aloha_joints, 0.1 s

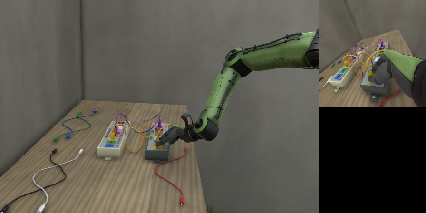R joints -52 72 99 -77 -157, 224 -672 68, 55 -58 -60, -72 -70 2, 2, tips 16 35 125, 15 59 126, 7 45 62, -10 44 56. Torso joints 776. Base. Camera 1046 169 543, -67 -69 -27, -73 69 4
[-0.900, 1.258, 1.721, -1.343, -2.743, 0.02, 0.016, 0.035, 0.125, 0.015, 0.059, 0.126, 0.007, 0.045, 0.062, -0.010, 0.044, 0.056, 0.776, 0.000, 0.000, 0.000]

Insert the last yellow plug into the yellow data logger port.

[-0.877, 1.238, 1.702, -1.323, -2.771, 0.00, 0.021, 0.076, 0.103, 0.024, 0.017, 0.101, 0.007, 0.045, 0.063, -0.010, 0.044, 0.056, 0.776, 0.000, 0.000, 0.000]
